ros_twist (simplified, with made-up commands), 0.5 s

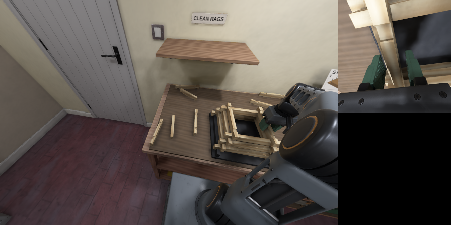R 409 -214 959, 0 0 -100, 0 100 0, 38. Base. Camera 17 182 1398, 66 13 -74, 20 -98 0

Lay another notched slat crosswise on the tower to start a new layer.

twist: {linear: {x: -0.002, y: 0.000, z: 0.039}, angular: {x: 0.00, y: 0.00, z: -0.09}}
gripper: {position: 0.041}
cmd_vel: {linear: {x: 0.000, y: 0.000}, angular: {z: 0.000}}
